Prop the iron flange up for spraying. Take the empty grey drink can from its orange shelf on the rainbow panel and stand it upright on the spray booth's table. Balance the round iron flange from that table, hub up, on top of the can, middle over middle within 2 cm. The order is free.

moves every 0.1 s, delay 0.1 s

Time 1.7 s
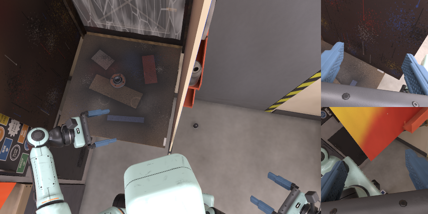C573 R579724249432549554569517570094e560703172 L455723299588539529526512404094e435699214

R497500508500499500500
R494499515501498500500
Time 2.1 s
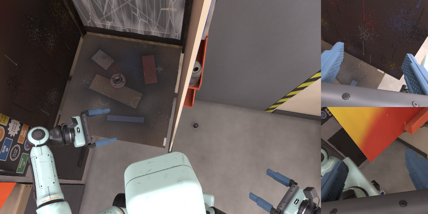C573 R578724252431549554568517571094e560703173 L455723299588539529526511404094e435699215

R480498557503493499500 L500499501
R478498562503493499500
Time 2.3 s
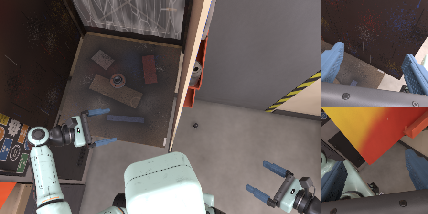C573 R575724260430548552566516574094e563702176 L456723300588539529526511404094e435699214

R478498563504493499500
R477498564504493500500
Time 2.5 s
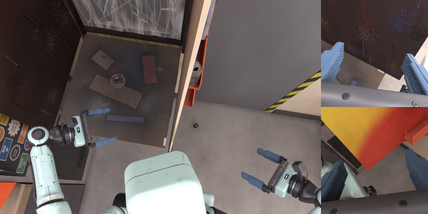C573 R572724270428548549562515577094e566700181 L455723300588539529526511404094e435699214

R477498565504493500500
R477497565504493500500
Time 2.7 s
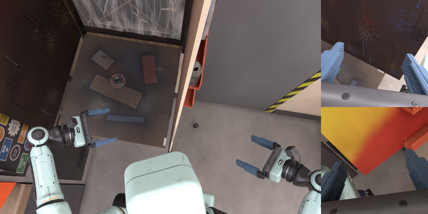C573 R568723281426547547559513580094e570698188 L455723300588539529526511404094e435699214

R478498565504493499500
R477498565504493499500
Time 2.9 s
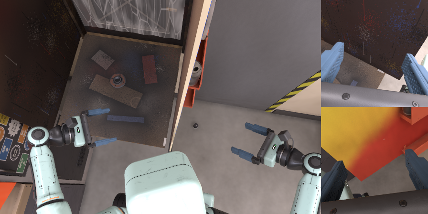C573 R564723292424547545556511582094e574697196 L455723300588539529526511404094e435699214

R477498565504493499500
R477497565504493500500
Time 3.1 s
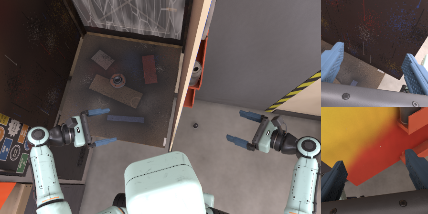C573 R560723302422546542552509585094e578696205 L455723300588539529526511404094e435699214

R478497565504493500500
R478498565504493500500
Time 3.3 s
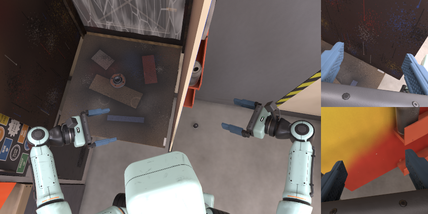C573 R557722313421546540548508587094e580697215 L455723300588539529526511404094e435699214

R477498565504493500500
R477498564504493500500
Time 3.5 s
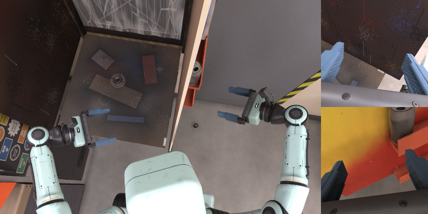C573 R552722326419545537543505590094e582700232 L455723300588539529526511404094e435699214

R478498563504494500500
R480498559504494499500
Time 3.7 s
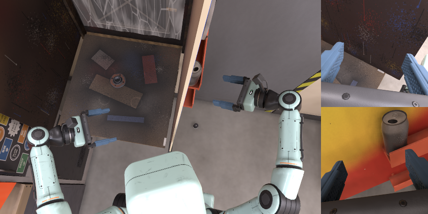C573 R549722334417545535540504591094e583702238 L455723300588539529526511404094e435699214

R484499548503496499500
R488499535502497500500
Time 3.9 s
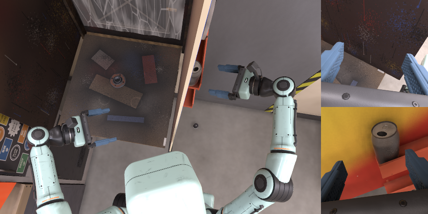C573 R546721344416544532537502593094e582707249 L455723300587539529526511404094e435699214

R493500519
R497500509501499500500
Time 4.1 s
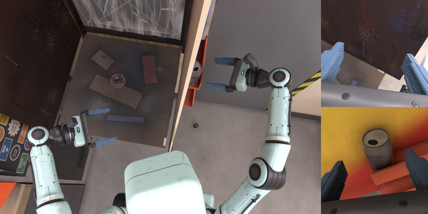C573 R544721349416544531535501594094e580711258 L455723300588539529526511404094e435699214

hold
hold
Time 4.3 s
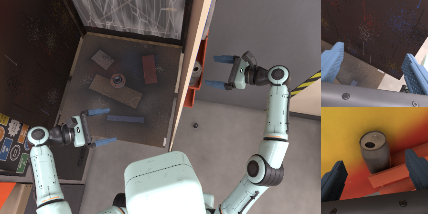C573 R543721351416544531535501594094e580713260 L455723300588539529526511404094e435699214

hold
hold
R496502501500500499496
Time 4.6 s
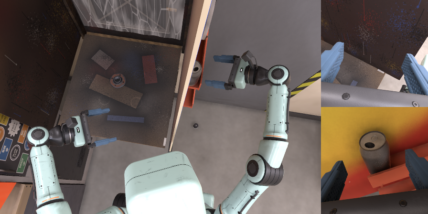C573 R543721351416544531535500594094e579713261 L455723300588539529526511404094e435699214

R490506503499500497500
R481513507498499493500
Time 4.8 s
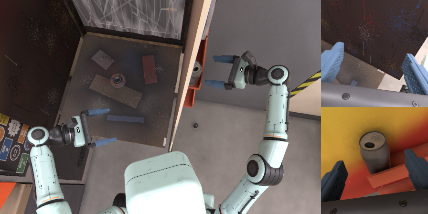C573 R543722351416545531535500594090e579713261 L455723300588539529526511404094e435699214

R473520510496499489500
R468523512496499487500
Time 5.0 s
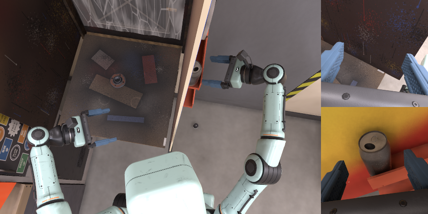C573 R540724352418548530534500594090e578713262 L456723300588539529526511404094e435699214

R466522512496499487500
R470518510497499490500
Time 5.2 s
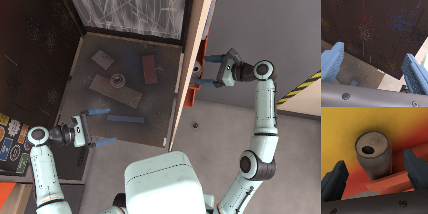C573 R534728354422555528534500594090e574714265 L455723300588539529526511404094e435699214

R475515508497499492500
R482510506498499494500
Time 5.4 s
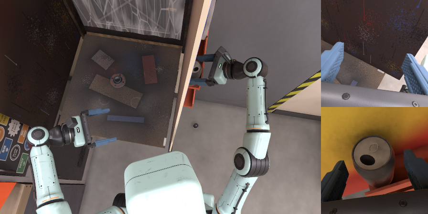C573 R529731356425560527533500594090e570715267 L455723300588539529526511404094e435699214

R488506504
hold
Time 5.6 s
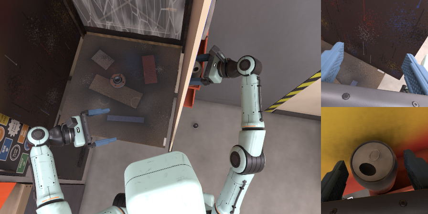C573 R526732357427563525532500595090e568717270 L455723300588539529526511404094e435699214

R497501501
hold
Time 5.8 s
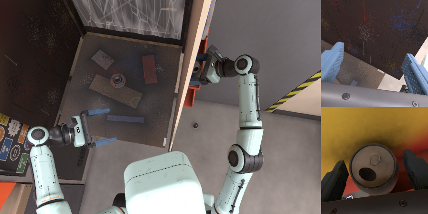C573 R525733357427564525532500595090e566717270 L455723300588539529526511404094e435699214

R499500500500500500471
R500500500
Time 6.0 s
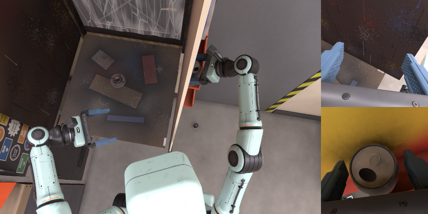C573 R525733357427564525532500595090e566717271 L455723300588539529526511404094e435699214

hold
hold
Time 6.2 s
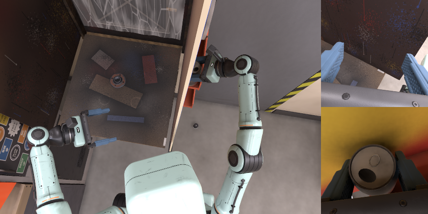C573 R525733357427564525532500595064e566717271 L455723300588539529526511404094e435699214

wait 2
R500498499
R499495497
R497490489
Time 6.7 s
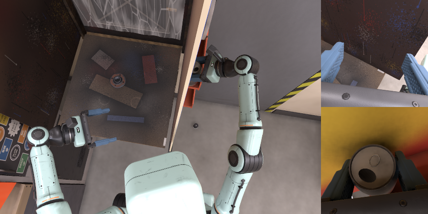C573 R525733357427564525532500595064e566717270 L455723300588539529526511404094e435699214

R496486479
R495485466
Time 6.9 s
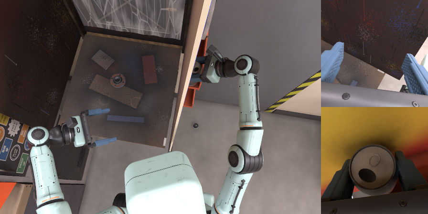C573 R525732356427564525532500595064e566716270 L455723300588539529526511404094e435699214

R497486456 L500500499
R501489447 L503500495499501501500
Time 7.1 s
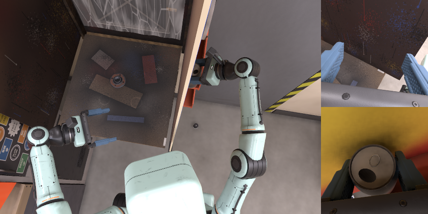C573 R524729351427564525532500595064e568712264 L455723300588539529526511404094e435699214

R506491441 L506501489
R508493436 L510501478498503502500
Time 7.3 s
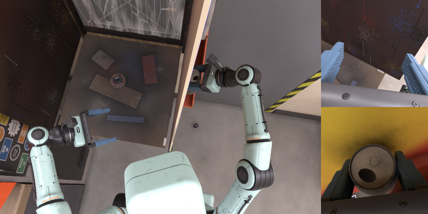C573 R524727341427564526533499595064e572703250 L456723299588539528526511404094e435699214

R507494434499499500500 L514502469498504502500
R501494432499498499500 L518502461497505503500
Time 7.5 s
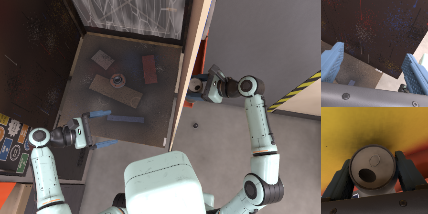C573 R525726333427564526533499595064e573701244 L457723297588540527525511404094e435699212

R495494432499497499500 L520502458497505503500
R491493432499497499500 L520502457497505504500
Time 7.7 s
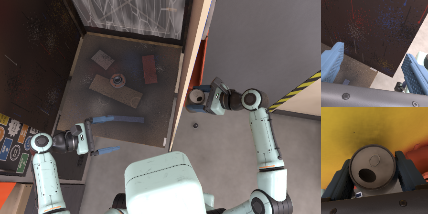C573 R526725322427564525532500595064e576698234 L460724291588542524522509403094e436700207

R489493431499497500500 L520502457497506504500
R488492431499497500500 L520502457497506504500
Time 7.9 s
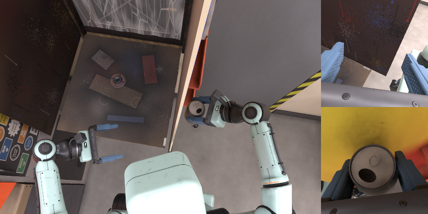C573 R524724311427564524531500595064e578697223 L463724284587544521519508402094e437702201

R488493432499497500500 L521502456497506503500
R488492432500496499500 L521502456497506503500
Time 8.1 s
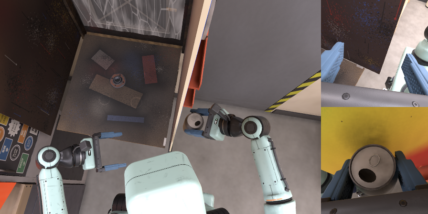C573 R522722299427564523529500596064e579697213 L466724276587546517516507401094e439703195

R488493432500496499500 L521502456497506504500
R488492432500496500500 L520502457497506504500
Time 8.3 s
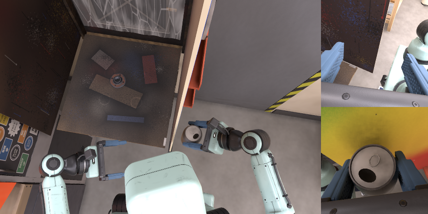C573 R520721288426564521528500596064e581698204 L470725269587548514512506401094e441706190

R486493433499496500500 L520502457497506504500
R481491435499493500500 L521502457497506503500
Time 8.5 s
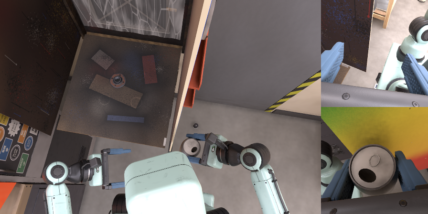C573 R518720277426564520526500597064e582700195 L473725262586550510509504401094e443708185

R474491438500489500500e509513475 L522502458496506503500
R468490442500484500500 L524503465497505503500
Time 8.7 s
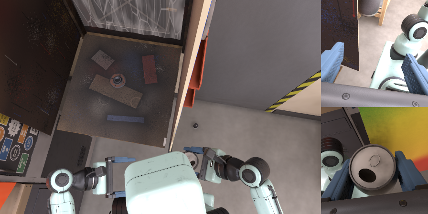C573 R516719266426564518523500597064e583702188 L477725255585552507506503400094e445711180

R464489448500482500500 L525503474498504502500
R469491459500484500500 L524503484
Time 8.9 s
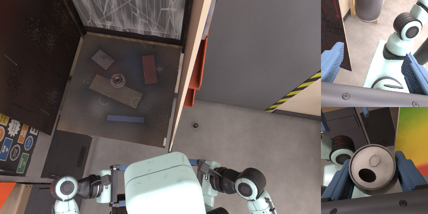C573 R510717256424564512516500599064e584704185 L481726248584554503503501400094e447713176

R476493471500488501500 L519501492499501500500
R486496483500493501500 L512501497
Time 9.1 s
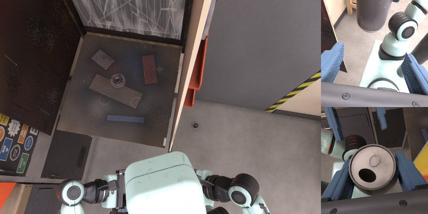C573 R505715248424565504505500600064e585704185 L485726245584555501501500400094e449715173

hold
hold
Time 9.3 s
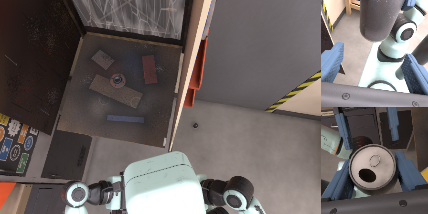C573 R501714244423564500500500600064e585704186 L488726244584555501501500400094e450715173

hold
hold
